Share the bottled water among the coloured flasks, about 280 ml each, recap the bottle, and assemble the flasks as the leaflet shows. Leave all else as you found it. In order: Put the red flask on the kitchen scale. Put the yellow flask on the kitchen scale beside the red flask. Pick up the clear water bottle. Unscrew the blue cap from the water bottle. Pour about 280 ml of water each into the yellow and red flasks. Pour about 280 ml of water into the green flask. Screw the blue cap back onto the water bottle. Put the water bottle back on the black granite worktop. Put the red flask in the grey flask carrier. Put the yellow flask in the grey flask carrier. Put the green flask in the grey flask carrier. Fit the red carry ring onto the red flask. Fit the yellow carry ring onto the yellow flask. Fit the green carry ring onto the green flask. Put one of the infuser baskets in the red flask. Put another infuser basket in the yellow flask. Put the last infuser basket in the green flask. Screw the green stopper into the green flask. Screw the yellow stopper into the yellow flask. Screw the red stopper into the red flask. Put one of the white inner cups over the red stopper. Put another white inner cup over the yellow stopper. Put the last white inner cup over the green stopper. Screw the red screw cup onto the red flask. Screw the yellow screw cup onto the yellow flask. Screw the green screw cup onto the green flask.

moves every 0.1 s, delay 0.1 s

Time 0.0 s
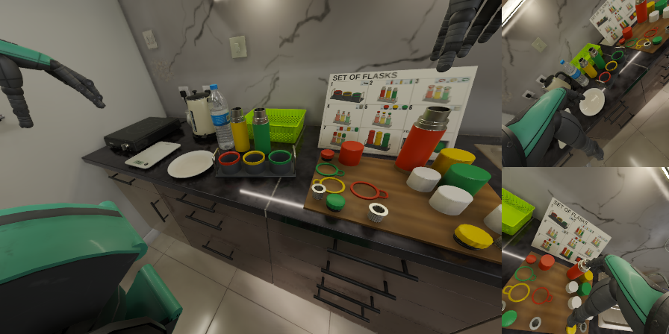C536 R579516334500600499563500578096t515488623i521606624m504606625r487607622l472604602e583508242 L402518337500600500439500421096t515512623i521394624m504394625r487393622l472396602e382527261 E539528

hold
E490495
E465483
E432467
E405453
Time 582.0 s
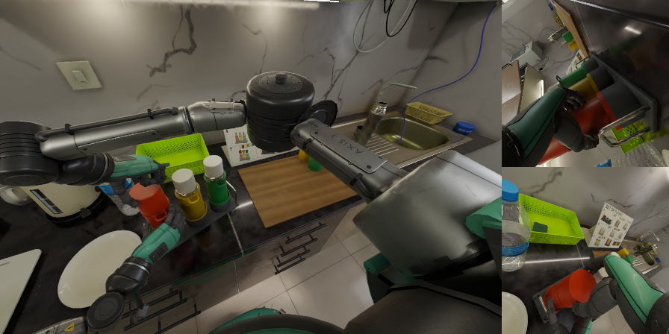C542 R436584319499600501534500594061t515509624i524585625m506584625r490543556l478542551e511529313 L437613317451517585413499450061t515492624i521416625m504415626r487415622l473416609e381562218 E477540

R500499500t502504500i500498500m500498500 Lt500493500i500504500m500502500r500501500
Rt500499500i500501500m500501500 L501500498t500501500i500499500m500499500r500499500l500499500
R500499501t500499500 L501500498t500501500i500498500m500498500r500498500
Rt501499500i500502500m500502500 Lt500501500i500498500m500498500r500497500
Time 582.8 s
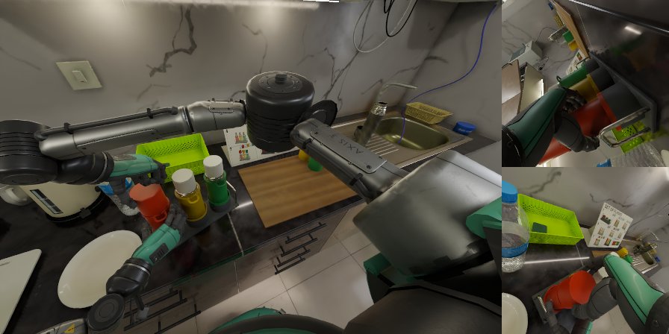C542 R436583319499600501534500594072t514503624i524590626m506589625r490542556l478541551e511528313 L437613316450517585413499450072t515497624i521411625m504410626r487410622l472411609e381562218 E477540

R512470509t501492500l501498506 L505499492i500499500l500497499
R522467516500499500500t500499500r500500503e525470508 L511500484t500499500
R534476525r500500502l501499502e537463510 L523501480500498500500
R543489531500499500500r500500502l500500502e545466510 L533500482500496500500
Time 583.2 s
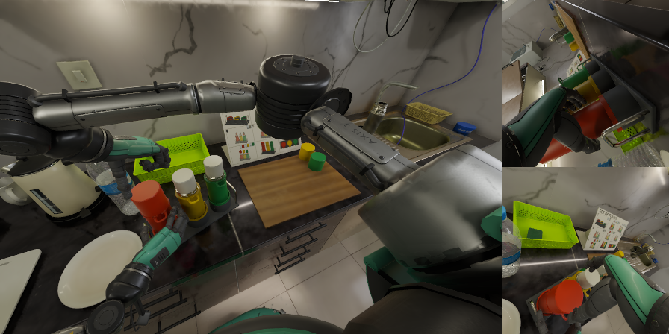C542 R443571324499600501534499594091t515493624i524599626m506599625r490540562l478539557e521518316 L440613312450517585414499449076t515499624i521408625m504408626r487408622l472408608e382564217 E477540

R546501534r500500502e547481511 L540501495500494500500
R546506535499499499500r500500502e548493511 L542502511500493501500
R545510535499498499500r500500502l501500501 L541502521500491501500
R544511534r500500502 L537502524500491500500
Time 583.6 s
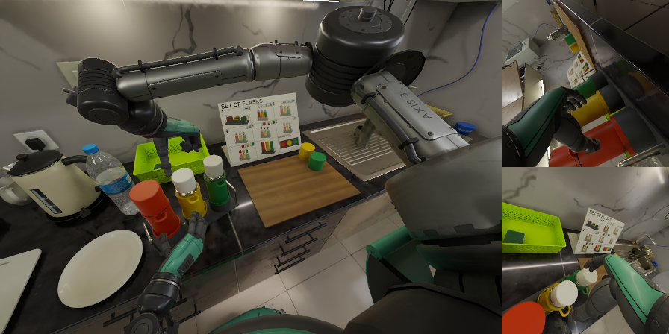C542 R462571338500600500532500595090t515494624i524599626m506599625r490540564l478540559e541513321 L456614312442517580419499442075t515499624i521408625m504408626r487408622l472407608e392578232 E477540

R544511533500499500500 L521501523500494500500
R544511533501499500500e545508502 L505500519
R544511533501499500500e542505498 L498499511
R543511533e542512497 L498500503500500499500
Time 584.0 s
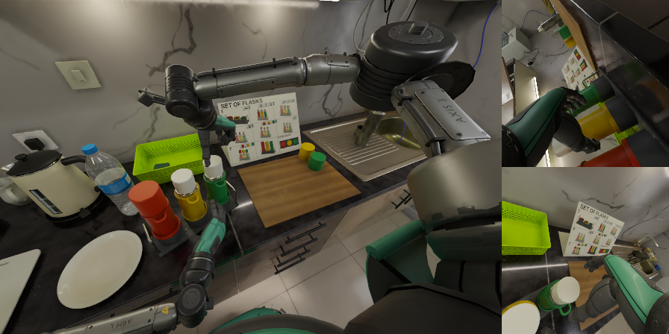C542 R481576353499600500530500595090t515494624i524599626m506599625r490540566l479540559e560517322 L463614320436516575424499436075t515499624i521408625m504408626r487408622l472407608e399583239 E477540

R544511533500499499500e541514495 L499500500
R545511534
R545511534500499500500
R544511533500499500500 L500500500
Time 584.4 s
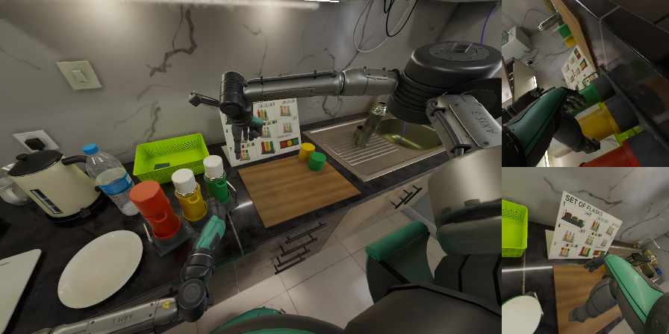C542 R500581367500600500529500596090t515494624i524599626m506599625r490540566l479540559e577522319 L463614321436517575424499435075t515499624i521408625m504408626r487408622l472407608e399582239 E477540

R544511533501498500500
R544511533e525509489
R544511533500499500500e520506490
R544510534e518506490
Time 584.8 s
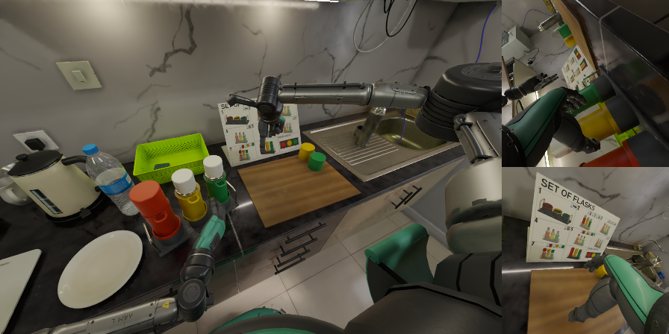C542 R519586381500600500526500596090t515494624i524599626m506599625r490540566l479540559e588526315 L463614321436517575424499436075t515499624i521408625m504408626r487408622l472407608e399582239 E477540

R544511534501499500500e515509492
R544511533501499500500e511508494
R544510533501499500500e509506495
R545511533501499500500e505506497
